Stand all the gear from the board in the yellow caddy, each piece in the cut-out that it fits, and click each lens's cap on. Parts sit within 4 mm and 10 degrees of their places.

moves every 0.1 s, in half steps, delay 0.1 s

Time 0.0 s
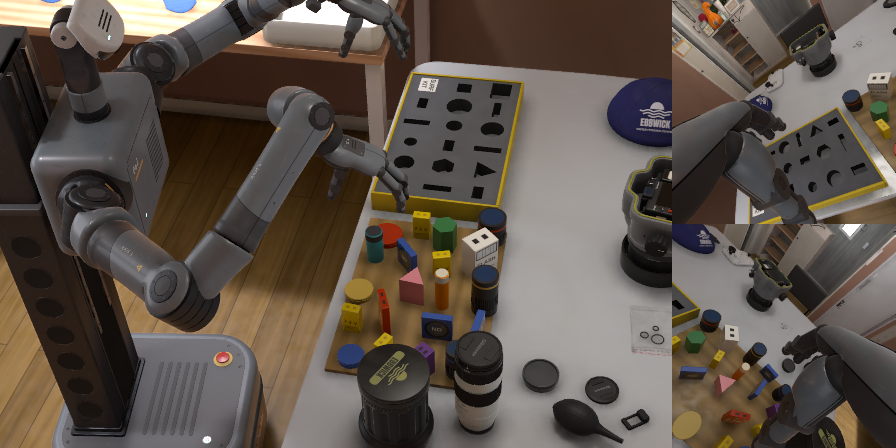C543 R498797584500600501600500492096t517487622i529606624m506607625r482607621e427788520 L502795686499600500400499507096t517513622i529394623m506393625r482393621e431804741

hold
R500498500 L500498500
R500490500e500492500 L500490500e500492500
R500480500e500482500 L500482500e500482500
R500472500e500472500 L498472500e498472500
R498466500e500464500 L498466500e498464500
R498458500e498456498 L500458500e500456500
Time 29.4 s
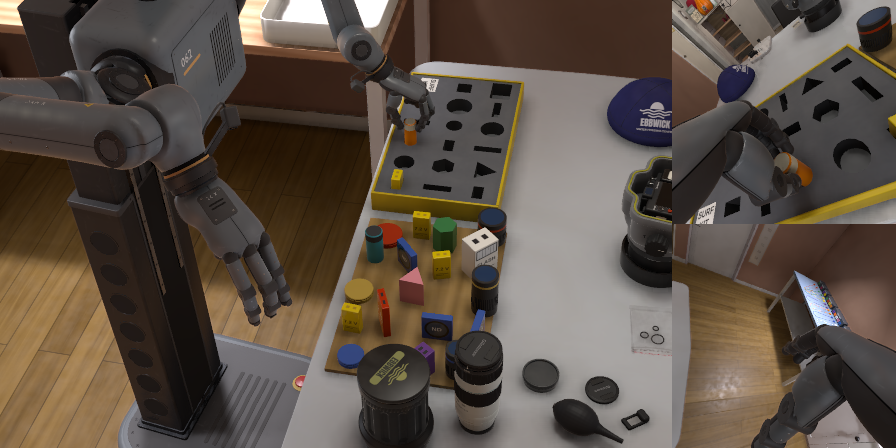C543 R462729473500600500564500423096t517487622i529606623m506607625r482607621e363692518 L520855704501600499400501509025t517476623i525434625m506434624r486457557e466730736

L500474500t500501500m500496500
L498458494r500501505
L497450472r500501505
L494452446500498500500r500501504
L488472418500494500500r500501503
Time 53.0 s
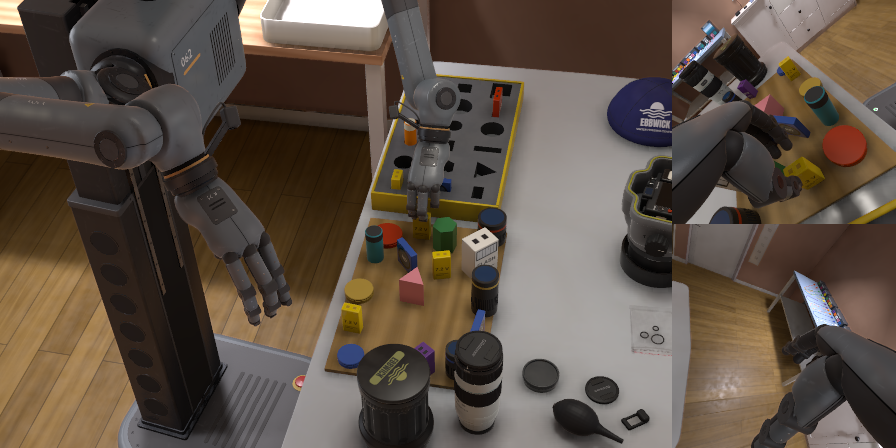C543 R462729473500600500564500423096t517487622i529606623m506607625r482607621e363692518 L522856638499600501523500597033t517478623i526429624m506429625r487460566e503739707

L500534500
L500528500
L500516500
L500506500
L498502501
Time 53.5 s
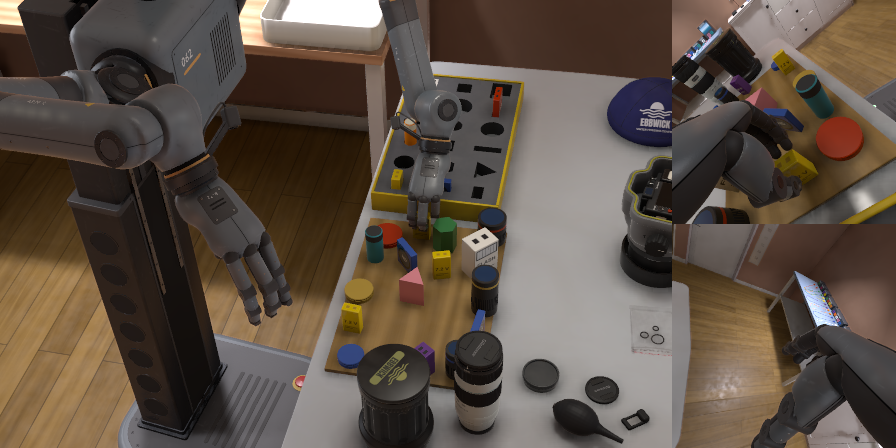C543 R463729473500600500564500423096t517487622i529606623m506607625r482607621e363692518 L522863638499600501524500597033t517478623i526429624m506429625r487460566e503745705

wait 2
Lt500498500i500501500m500503500
Lt500496500i500503500m500505500
Lt500496500m500505500
Lt500496500i500503500m500505500
Lt500497500i500503500m500505500
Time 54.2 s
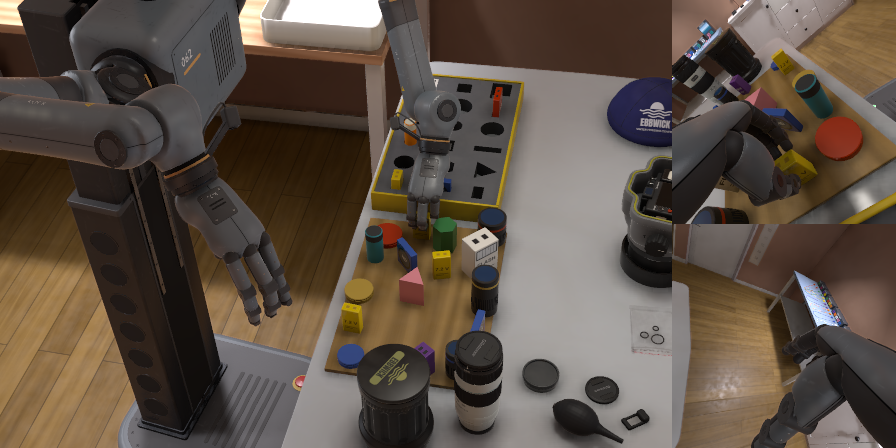C543 R463729473500600500564500423096t517487622i529606623m506607625r482607621e363692518 L522863638499600501524500597027t517475623i526431624m506433625r487460566e503745705

Lt500497500i500503500m500505500
Lt500497500i500504500m500505500
Lt500497500m500505500
Lt500501500i500504500m500500499
Lt500502500i500504500m500499499
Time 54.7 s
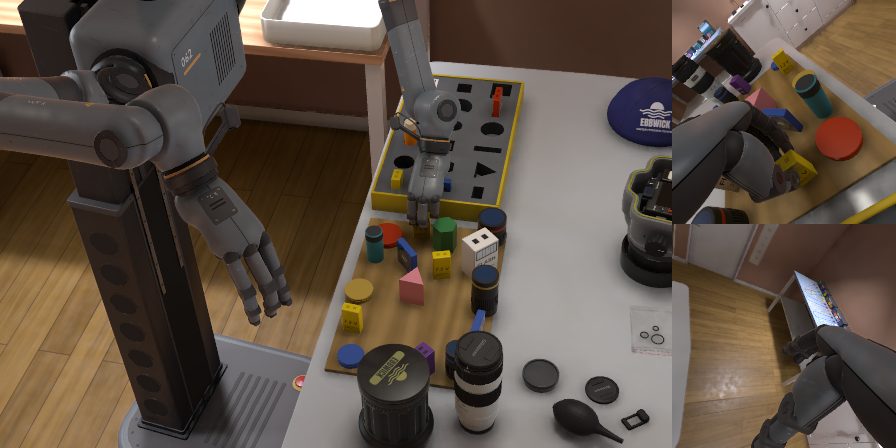C543 R463729473500600500564500423096t517487622i529606623m506607625r482607621e363692518 L522863638499600501524500597018t517471623i525436624m506439625r487460566e503745705

hold
hold
Lt501493499m500502500
Lt501487497i500503498m500505498r500500497
L500498500t502483496i500506498m500507498
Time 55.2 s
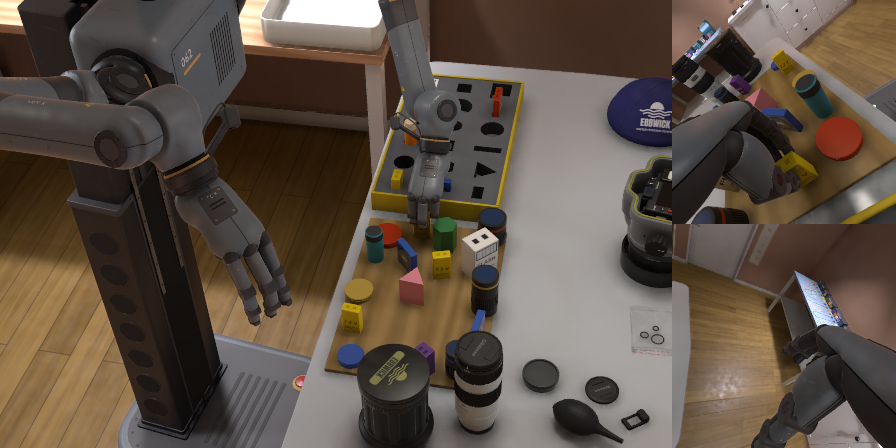C543 R463729473500600500564500423096t517487622i529606623m506607625r482607621e363692518 L522863638499600501524500597018t517473623i525439624m506438624r487460566e503745705

L500482500t501486496i499507498m500507497r500500497
L502462501i499508498r500500497
L510450508500494500500m500508497r500500497
L518446514500486500500r500500497
L523456517500476500500m500507497r500500497
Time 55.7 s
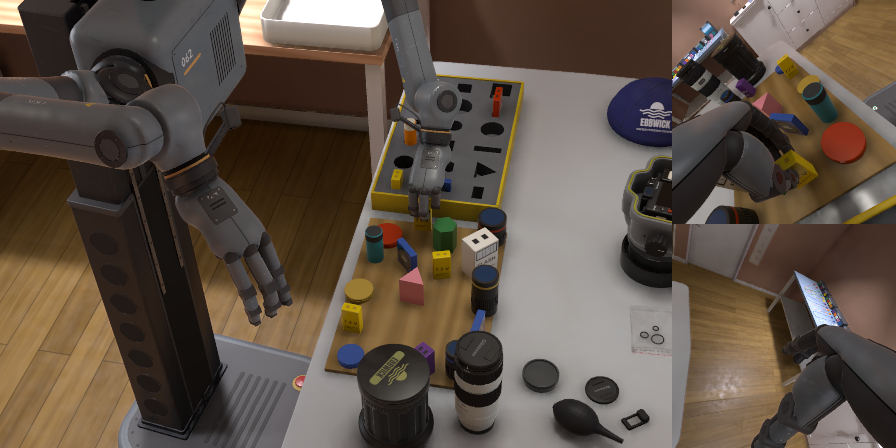C543 R463729473500600500564500423096t517487622i529606623m506607625r482607621e363692518 L523858638499600501523500597015t517470623i525439624m506439624r487460562e503740708

L523470517500468500500
L521478517500464500500t501486496r500499498
L521480515500464500500
L523484515500464500500
L523486515500464500500r500499499
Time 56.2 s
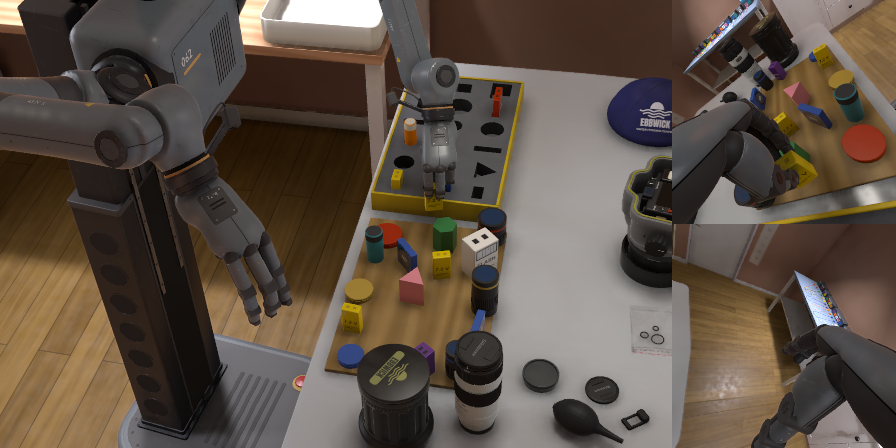C543 R463729473500600500564500423096t517487622i529606623m506607625r482607621e363692518 L529848643499600501494499600015t517470623i525439624m506440624r487459558e498734715

L523488515500464500500
L521492515499464498500
L521496515499464498500r500499499
L521498515500464500500
L523498517502464499500
